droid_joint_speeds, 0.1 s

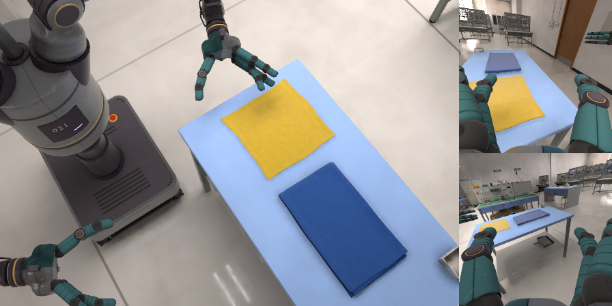R joints 34 59 6 107 81 65 -77, 696 -82 1055, 45 89 -7, 88 -46 -12, 202, tips 0 -118 232, 37 165 206, 0 115 235, -37 165 206. L joints 96 58 8 104 64 80 -85, 359 576 965, 93 -37 -7, -36 -93 8, 202, tips 0 118 232, 37 -164 206, 0 -115 235, -37 -164 206. Torso joints 235. Camera 1093 176 2396, -34 17 -93, 54 84 -5

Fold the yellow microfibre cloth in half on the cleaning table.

[-0.14, 0.02, -0.04, -0.09, -0.17, -0.03, 0.22, 0.09, 0.000, 0.000, 0.000, 0.000, 0.000, 0.000, 0.000, -0.015, 0.001, 0.000, 0.000, 0.000, -0.11, -0.23, -0.07, 0.18, 0.17, -0.27, 0.27, 0.10, 0.000, 0.000, 0.000, 0.000, 0.000, 0.000, 0.000, 0.021, 0.002, 0.000, 0.000, 0.000, 0.000]
